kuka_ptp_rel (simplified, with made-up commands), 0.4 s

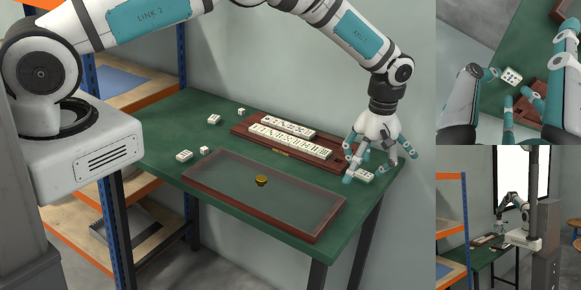R joints 29 64 62 0 54 -100, 665 -328 44, 0 0 -100, 32 95 0, 50, tips 0 -33 146, 110 -36 132, 20 27 147, -19 27 147, -113 -37 129. Torso joints 697. Base. Camera -209 -632 612, 63 58 -52, 68 -73 1

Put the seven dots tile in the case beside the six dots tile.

PTP_REL {A1 -0.14, A2 2.14, A3 -1.21, A4 0.01, A5 -0.89, A6 0.58}
GRIP(49.2)
SET_thumb({thumb_x 0.0, thumb_y 1.3, thumb_z 0.5})
SET_ring({ring_x 0.9, ring_y -1.5, ring_z 0.0})
